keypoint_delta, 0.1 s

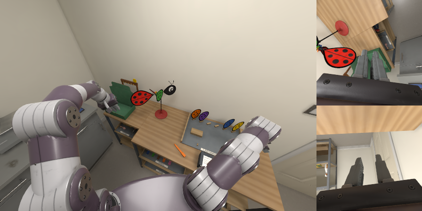R 729 714 320, 70 70 -14, 20 0 98, 30. L -270 487 478, 17 93 34, -90 29 -34, 12. Base. Camera 940, 0 69 72, 100 0 0

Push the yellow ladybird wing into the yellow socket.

R500500501500500499500500499 L500500501500501499500501499 B467450567
